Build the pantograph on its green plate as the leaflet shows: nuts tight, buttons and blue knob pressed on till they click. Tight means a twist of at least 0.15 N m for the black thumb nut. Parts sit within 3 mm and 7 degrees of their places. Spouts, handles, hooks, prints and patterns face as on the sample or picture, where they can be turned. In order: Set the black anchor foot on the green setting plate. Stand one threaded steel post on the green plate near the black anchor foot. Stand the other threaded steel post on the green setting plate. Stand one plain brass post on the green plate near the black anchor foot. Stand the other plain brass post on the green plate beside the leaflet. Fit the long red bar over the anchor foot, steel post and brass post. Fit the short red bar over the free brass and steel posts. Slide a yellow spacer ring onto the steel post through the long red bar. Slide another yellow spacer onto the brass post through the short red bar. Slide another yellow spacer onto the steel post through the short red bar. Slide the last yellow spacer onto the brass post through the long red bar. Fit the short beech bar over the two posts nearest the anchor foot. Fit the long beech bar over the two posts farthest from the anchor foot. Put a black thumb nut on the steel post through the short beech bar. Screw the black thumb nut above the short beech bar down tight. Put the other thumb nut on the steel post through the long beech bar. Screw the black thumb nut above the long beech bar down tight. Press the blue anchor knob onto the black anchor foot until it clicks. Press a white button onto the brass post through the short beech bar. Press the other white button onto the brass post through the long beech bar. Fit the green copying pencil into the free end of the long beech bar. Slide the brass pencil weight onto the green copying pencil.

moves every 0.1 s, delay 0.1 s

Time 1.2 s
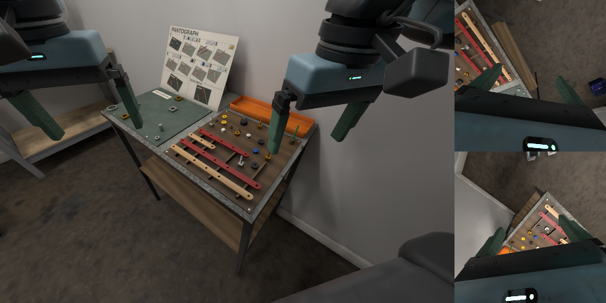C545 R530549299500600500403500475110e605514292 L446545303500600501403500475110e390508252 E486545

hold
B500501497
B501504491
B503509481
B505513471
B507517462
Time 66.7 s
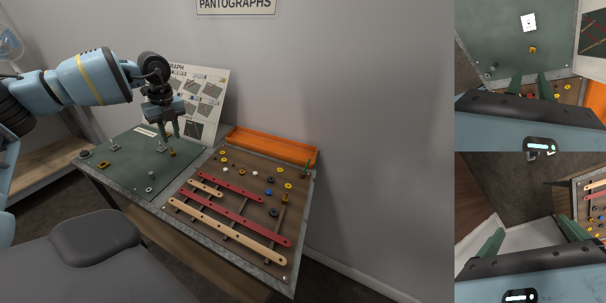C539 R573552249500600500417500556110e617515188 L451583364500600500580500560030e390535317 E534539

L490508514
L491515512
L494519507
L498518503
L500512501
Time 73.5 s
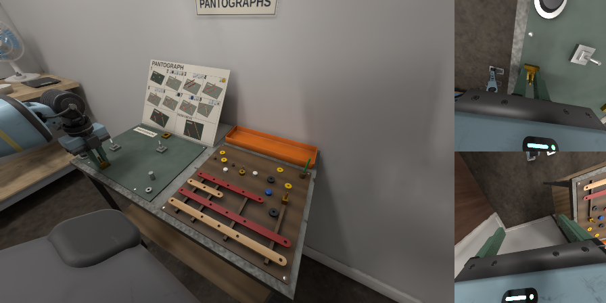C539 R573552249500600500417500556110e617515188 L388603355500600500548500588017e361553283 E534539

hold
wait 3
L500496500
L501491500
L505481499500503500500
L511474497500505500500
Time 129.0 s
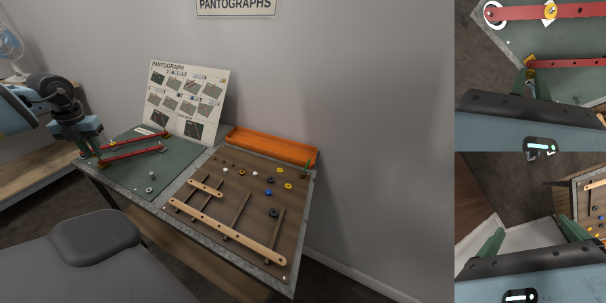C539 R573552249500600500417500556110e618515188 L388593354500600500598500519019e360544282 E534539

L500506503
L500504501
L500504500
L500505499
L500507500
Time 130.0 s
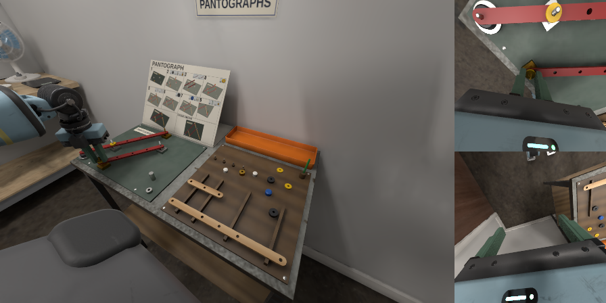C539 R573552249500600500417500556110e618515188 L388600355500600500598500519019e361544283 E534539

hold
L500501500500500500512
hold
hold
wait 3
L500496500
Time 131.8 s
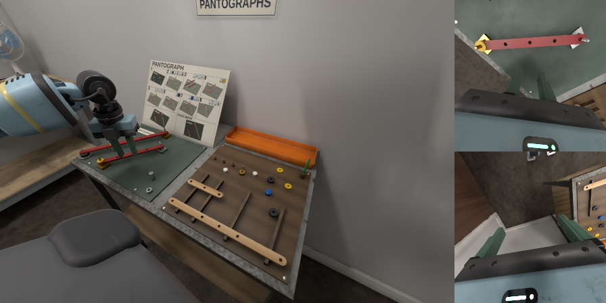C539 R573552249500600500417500556110e618515188 L419592354500600500599500516032e367545295 E534539

L554501498500501500500
L554500498500502500500
L554500498e530503531
L554500498500501499500
L554499499500501499500
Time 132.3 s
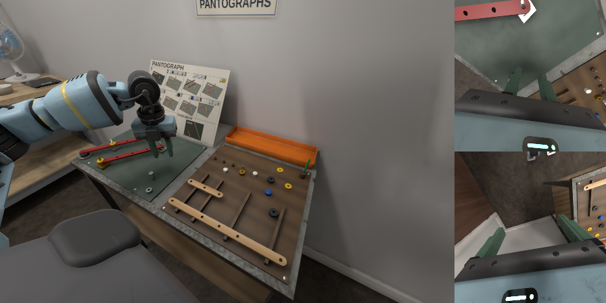C539 R573552249500600500417500556110e617515188 L449591353499600500599501514035e382548312 E534539

L555501498500502500500
L553501498
L553500498500501500500
L554500499500501499500e545499519
L554500499500501499500
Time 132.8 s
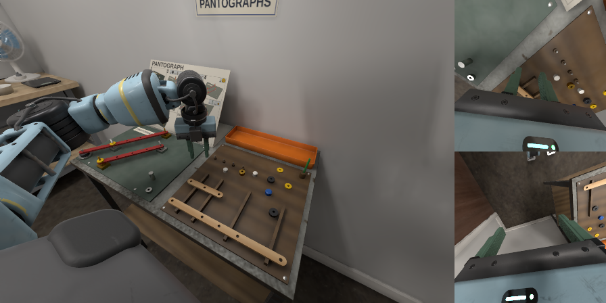C539 R573552249500600500417500556110e617515188 L479591352500600500599500512035e404549326 E534539

L555500498500502500500
L554500498
L555500498
L554500499500501499500
L554500498500502499500
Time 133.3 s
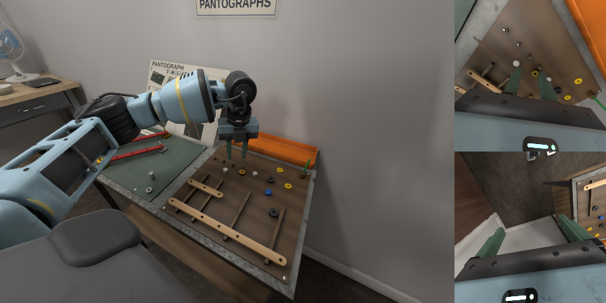C539 R573552249500600500417500556110e618515188 L508592351499600500600501510035e432549332 E534539

L554500498
L553502499501501500500
L549509499501501500500
L543515499501501499500
L530516499501501499500
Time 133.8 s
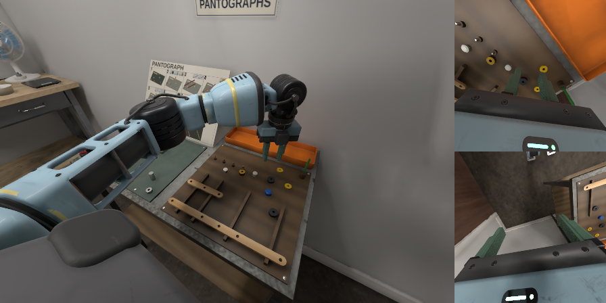C539 R573552249500600500417500556110e617515188 L537594350499600500600501507035e461549329 E534539

L517512500
L506506501
L501502501
hold
hold
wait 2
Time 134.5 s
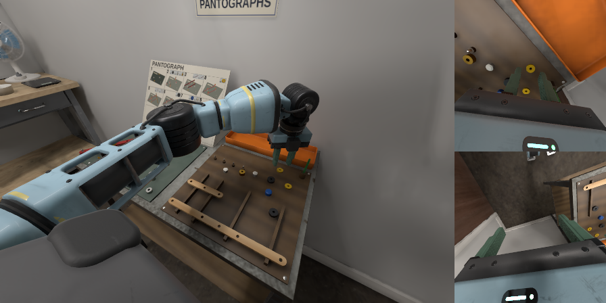C539 R573552249500600500417500556110e618515188 L543598350500600500600500506035e470550326 E534539

hold
L500502499
L501505499
L501511500
L500516500
L500516499
L500511500
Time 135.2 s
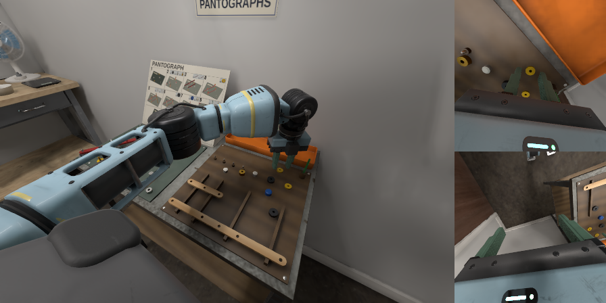C539 R573552249500600500417500556110e618515188 L543603349500600500600500506035e470553326 E534539

L500506500
hold
hold
L500499500499500500465
hold
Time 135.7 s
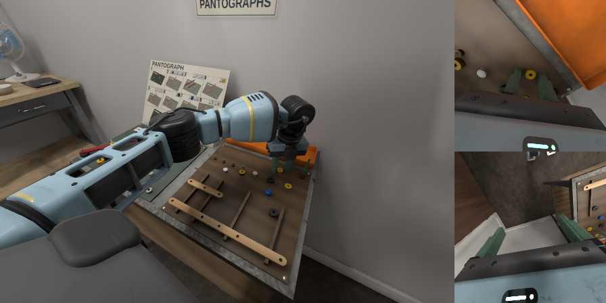C539 R573552249500600500417500556110e618515188 L543606349500600500600500506035e470554326 E534539

hold
hold
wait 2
L500497500
L500491500
L496480501
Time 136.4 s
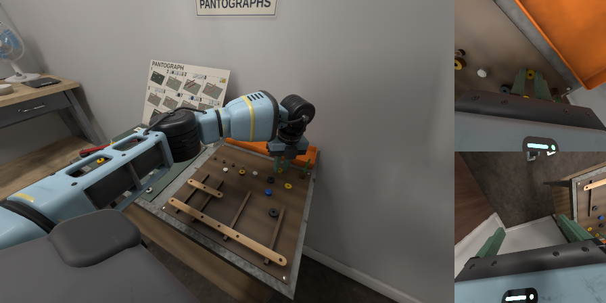C539 R573552249500600500417500556110e618515188 L543605349500600499600500506019e470554326 E534539

L489470502
L476469505
L464474508
L454484511
L448493512e451496511
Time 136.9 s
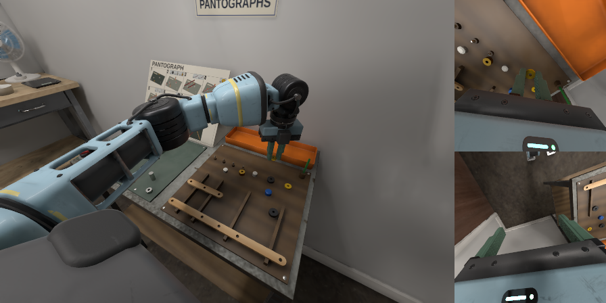C539 R573552249500600500417500556110e617515188 L534592351501600500600499506019e460548329 E534539

L446499512
L447499511
L447499511
L447501511
L448501511
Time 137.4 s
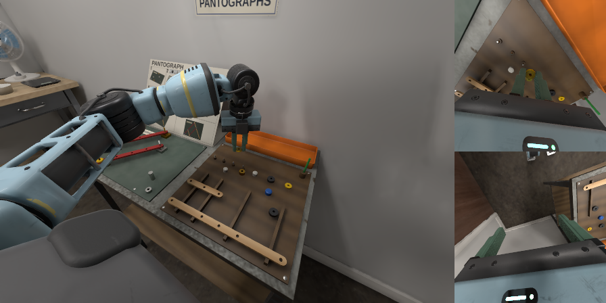C539 R573551249500600500417500556110e617515188 L505589358501600500600499507019e433547332 E534539

L447500512
L447500512
L447500512
L448500511e462498486
L448500511e463496484
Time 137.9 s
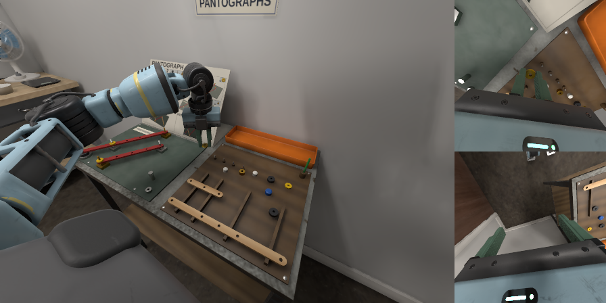C539 R573551249500600500417500556110e617515188 L476589364501600500600500506019e409548328 E534539

L447500512
L448500512
L449500511
L453500510
L463500508
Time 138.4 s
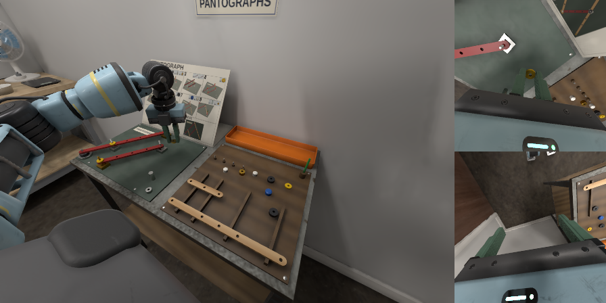C539 R573552249500600500417500556110e617515188 L448590370500600499600500506019e391547319 E534539

L474500506
L484500504
L490500503501500500500
L495500502
L498500501
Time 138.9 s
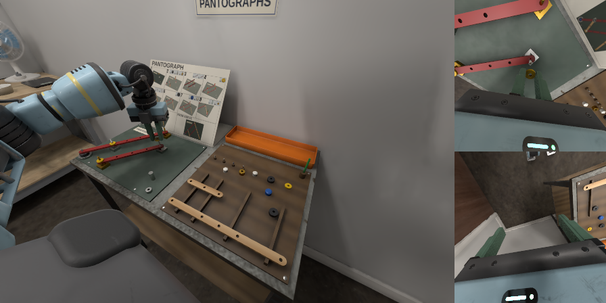C539 R573552249500600500417500556110e617515188 L434590373500600500600500507019e385547314 E534539

L499500500
hold
hold
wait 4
L500501502
L500503505
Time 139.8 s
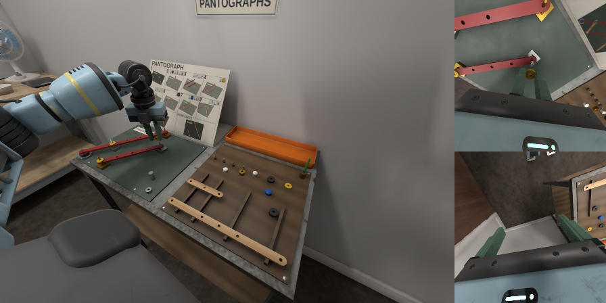C539 R573552249500600500417500556110e617515188 L433590374500600500600500506019e385547314 E534539

L500505507
L500507508
L500507506
L500505503
L500504501
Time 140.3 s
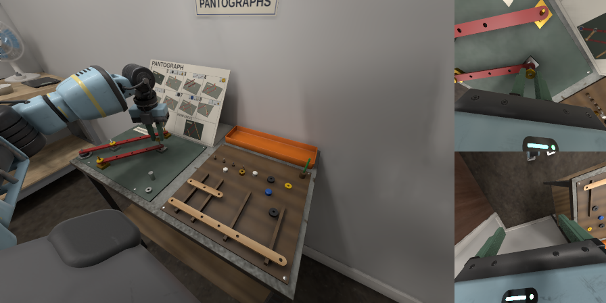C539 R573552249500600500417500556110e617515188 L433593377500600500600500506019e387548316 E534539

L500504500
L500505500
L500507500
L500510500
L500511500
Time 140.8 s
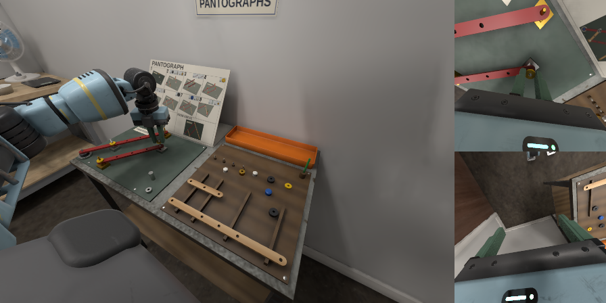C539 R573552249500600500417500556110e617515188 L433596377500600500600500506019e387549316 E534539

L500509500
L500506500
L500504500
hold
hold
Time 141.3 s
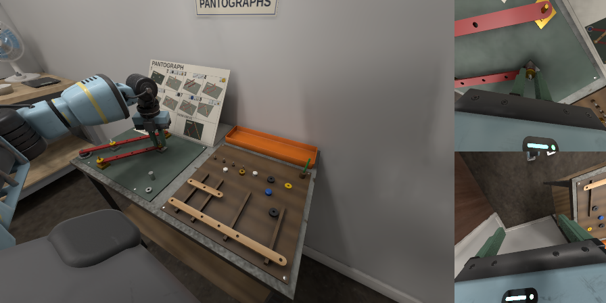C539 R573552249500600500417500556110e617515188 L433599377500600500600500506019e386550316 E534539

L500501500500500500512
hold
hold
hold
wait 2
L500495500
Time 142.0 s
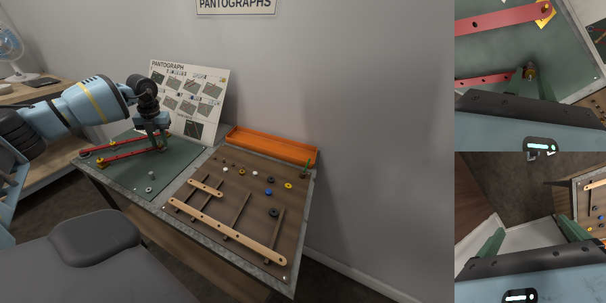C539 R573552249500600500417500556110e617515188 L433600377500600500600500506031e386550315 E534539

L500490499
L505483498
L511480496
L524485491e508495506
L536494485e512495509
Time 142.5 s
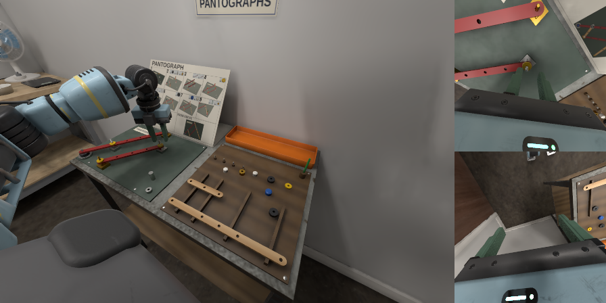C539 R573552249500600500417500556110e617515188 L437592376500600500600500507031e387549316 E534539

L545498482
L549499481499500500504
L550500480
L551501479
L549500480500500500500
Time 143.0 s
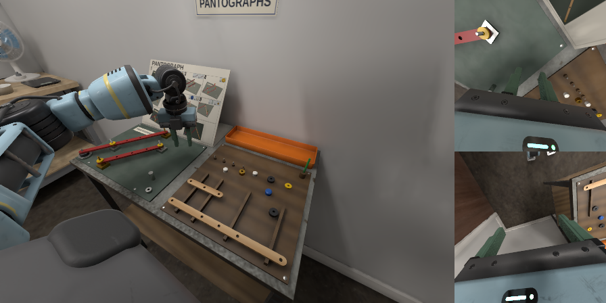C539 R573552249500600500417500556110e617515188 L462591365500600500600500506035e397548322 E534539

L550500480
L551500480
L551500480
L550500480e538499510
L549500480500500500500e539497508
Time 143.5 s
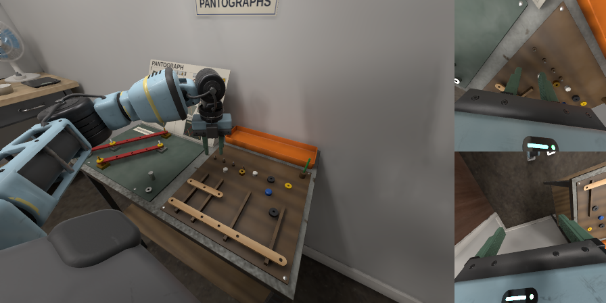C539 R573552249500600500417500556110e617515188 L490591354500600500600500506035e415549330 E534539

L550500480e542499506
L551500480e545499504
L551500480
L550500480
L550500480
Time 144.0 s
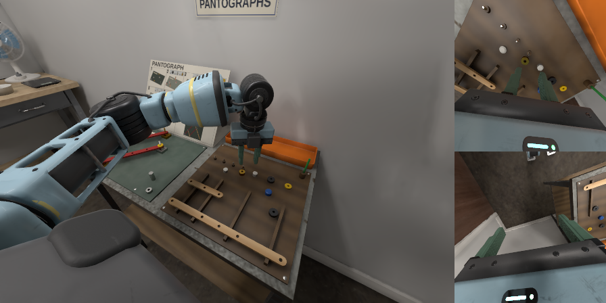C539 R573552249500600500417500556110e617515188 L517592343500600500600500506035e439549333 E534539

L550502480
L547508481
L542513483
L530515488
L518513493
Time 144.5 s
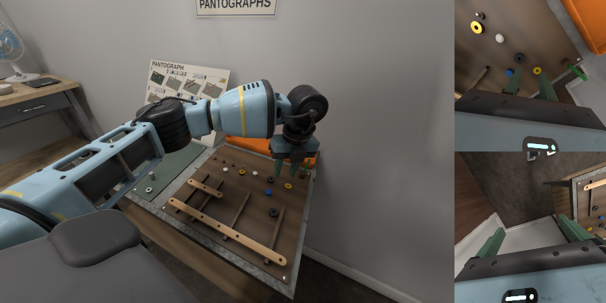C539 R573552249500600500417500556110e617515188 L542596333500600500600500506035e464549328 E534539

L508508497
hold
hold
hold
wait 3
L500502500
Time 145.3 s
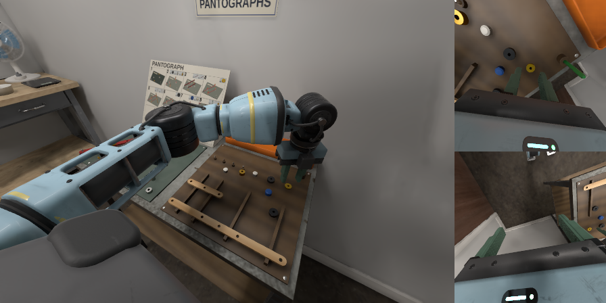C539 R573552249500600500417500556110e618515188 L546598332500600500600500506035e469551326 E534539

L500506501
L500512501
L501515500
L500514500
L500511500
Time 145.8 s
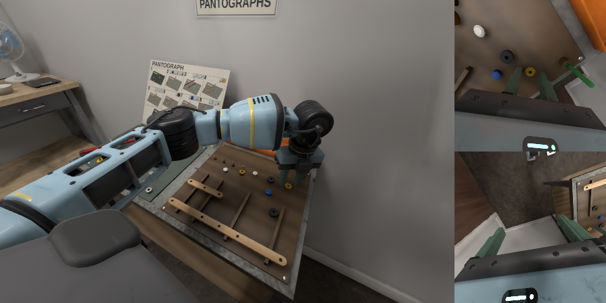C539 R573552249500600500417500556110e618515188 L546604332500600500600500506035e469553326 E534539

L500506500
hold
hold
L500500500500500500465
hold
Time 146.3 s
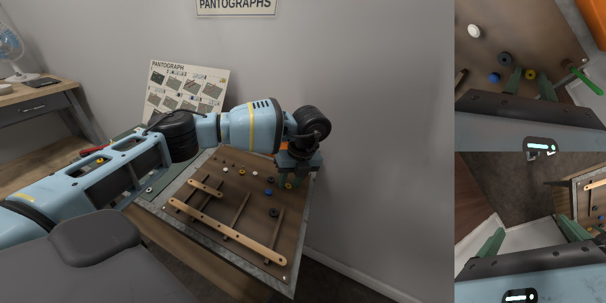C539 R573552249500600500417500556110e618515188 L546606332500600500600500506035e469555326 E534539

hold
hold
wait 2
L500496500
L499490500
L496480502500499500500
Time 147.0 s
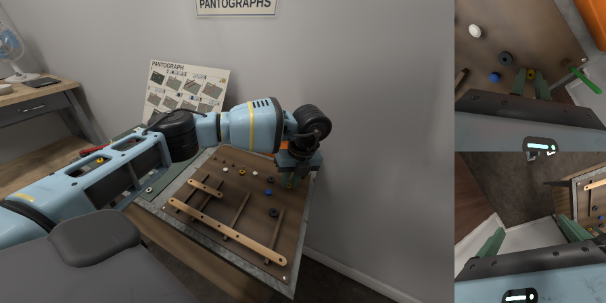C539 R573552249500600500417500556110e617515188 L546605332500600500600500506019e469555326 E534539

L491471506500498500500
L480470512500497500500
L469475518500496500500
L459487524499495500500
L454495527499495501500
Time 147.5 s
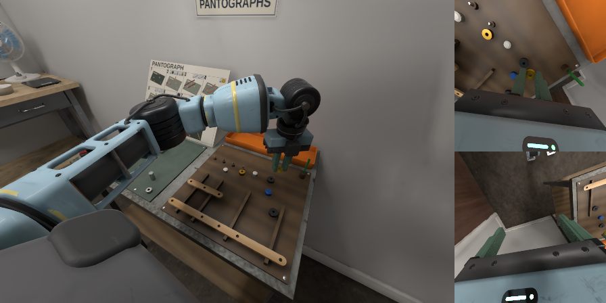C539 R573552249500600500417500556110e617515188 L535591338501600500599499512019e461549329 E534539

L453500527500495501500
L454500527500495500500e459497505
L453500528500495500500
L453499528500495500500
L454500527500495500500
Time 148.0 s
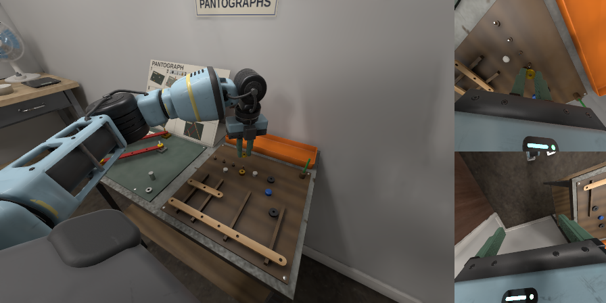C539 R573552249500600500417500556110e618515188 L509591353500600500598500521019e438548333 E534539

L453500527500494501500
L454500527500495501500
L454500528500495500500
L454500528500495500500
L454500527501495500500
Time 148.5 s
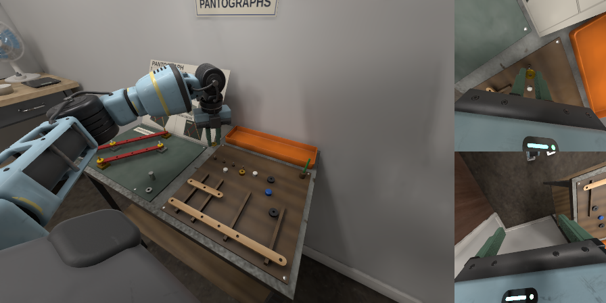C539 R573552249500600500417500556110e618515188 L484591368500600499595500531019e419548331 E534539

L453500527501495500500
L453500528500495500500
L453500528500494500500e483495494
L454501527500494500500
L454500527500495501500
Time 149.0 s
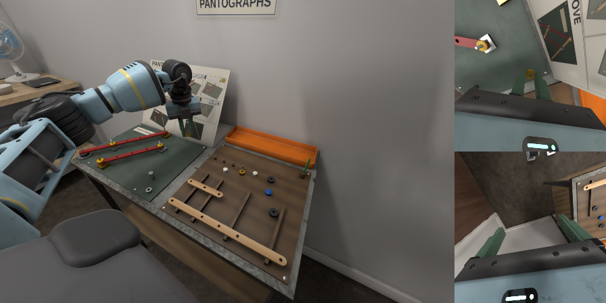C539 R573552249500600500417500556110e618515188 L458591384501600500591500540019e407547327 E534539

L455500527500495501500
L460500525501495500500
L465500521501496500500
L475500515501497500500
L485500509
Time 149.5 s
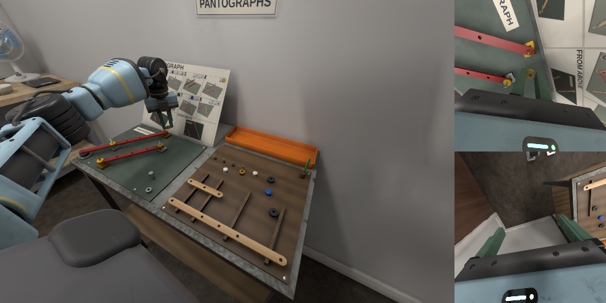C539 R573552249500600500417500556110e618515188 L436591396500600499588500548019e405547326 E534539

L492499505500499501500
L495499504
L497500502
hold
hold
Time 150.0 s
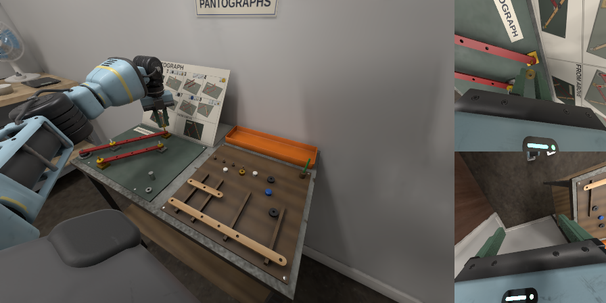C539 R573552249500600500417500556110e617515188 L432591399500600500587500549019e407546327 E534539

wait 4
L499501502
L498503505
L497506507
L496507508
L498507505
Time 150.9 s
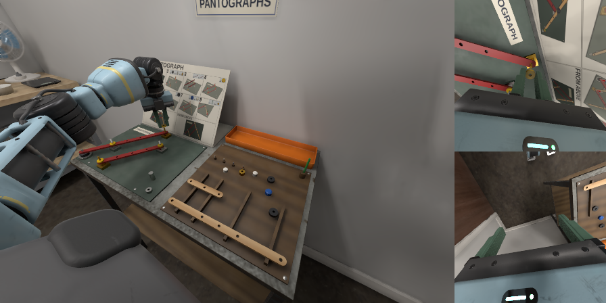C539 R573552249500600500417500556110e617515188 L431592400500600499587501549019e409546328 E534539

L499506502
L500504501
L500504500
L500506500
L500507500
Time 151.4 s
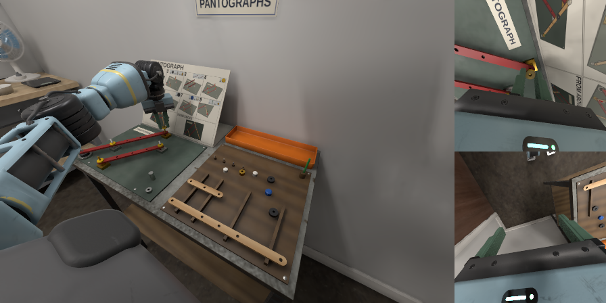C539 R573552249500600500417500556110e617515188 L431595402500600500587501549019e410547328 E534539

L500509500
L500510500
L500508500
L500504500
hold
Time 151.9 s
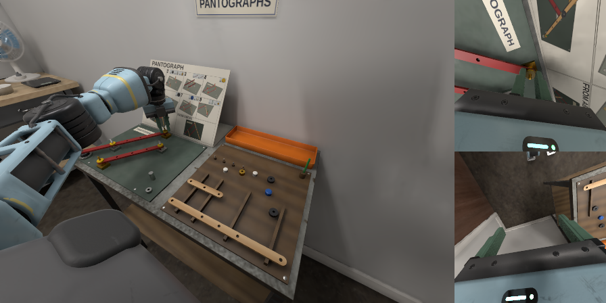C539 R573552249500600500417500556110e617515188 L431599402500600499587501549019e410549328 E534539

hold
L500501500500500500512
hold
hold
hold
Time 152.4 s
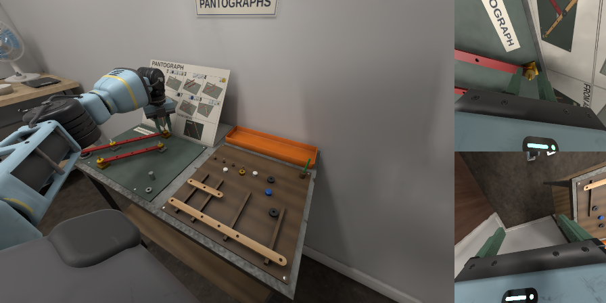C539 R573552249500600500417500556110e617515188 L431600402500600500587500549031e410549328 E534539

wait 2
L500495500
L500490499500501500500
L503483496500507500500
L506480490500515500500
L514485479500527500500
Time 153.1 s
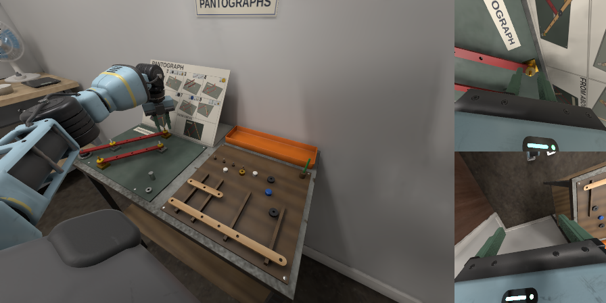C539 R573552249500600500417500556110e617515188 L431596401500600500589500546031e409548328 E534539

L522493468500536500500
L527499460499540500500
L530500455499542499500
L530500454499541499500e483498491
L531501454499542500500
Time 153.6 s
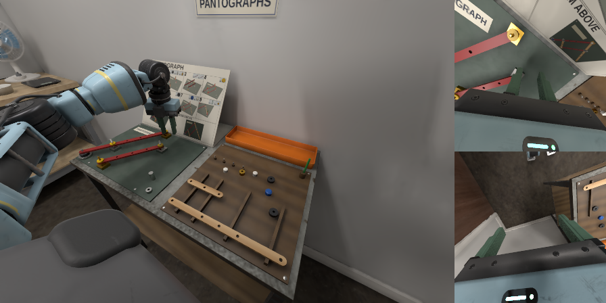C539 R573552249500600500417500556110e617515188 L443591384500600500599500483031e397548323 E534539

L531501454499542500500
L531501454499541499500
L531500455499541499500
L531500454499542500500
L531501454499542500500
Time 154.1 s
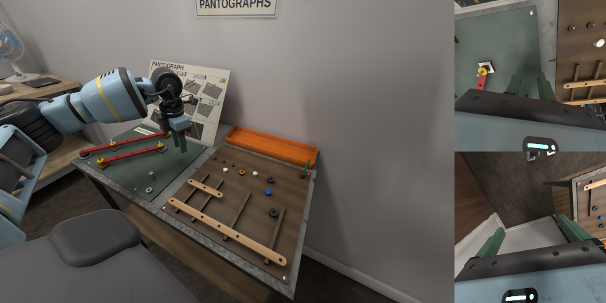C539 R573552249500600500417500556110e618515188 L460592359500600500558500418031e394548320 E534539

L531501455499541499500e510498506
L531502455499541499500
L529502457500540500500
L524506465500538500500
L518509475499533500500
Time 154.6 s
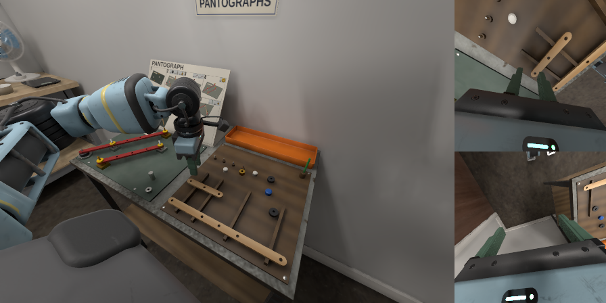C539 R573552249500600500417500556110e617515188 L476592335499600501484501401031e401548324 E534539

L510507486499521499500
L504503495499509499500
L501501499
hold
L500500500
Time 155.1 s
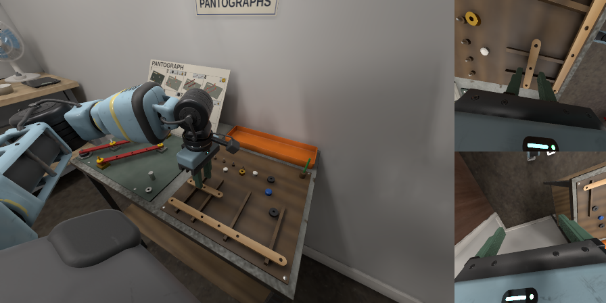C539 R573552249500600500417500556110e617515188 L481595327500600500451500413031e405550326 E534539

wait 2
L500502500
L500505500
L499511500
L499516500500499500500
L500515500
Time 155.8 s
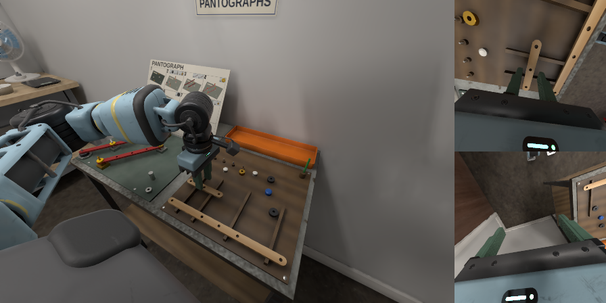C539 R573552249500600500417500556110e617515188 L481597327500600500451500413031e404551326 E534539

L500511500
L500506500
hold
hold
L500500500500500500469
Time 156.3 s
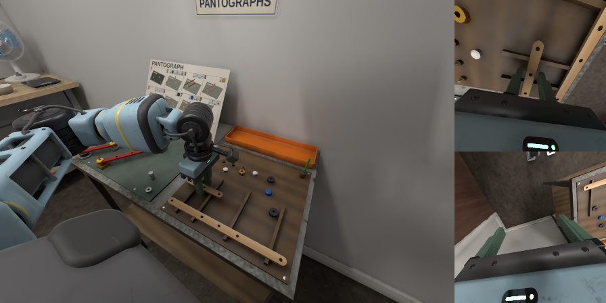C539 R573552249500600500417500556110e617515188 L481602327500600500452500412031e404553326 E534539

hold
hold
hold
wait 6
L500496500
L500490500500499500500e499494500
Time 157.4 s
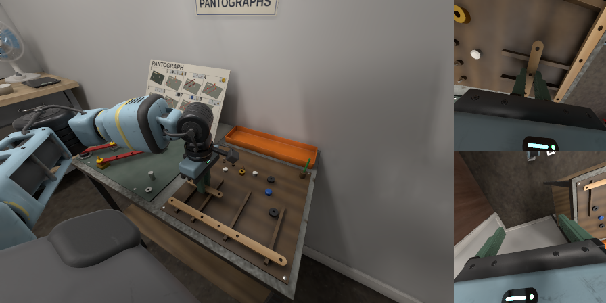C539 R573552249500600500417500556110e617515188 L481602327500600500452500412017e404553326 E534539

L496481501501495500500e497489499
L490475504500489501500
L477478509500481501500
L465484515500473500500
L456493518500469500500
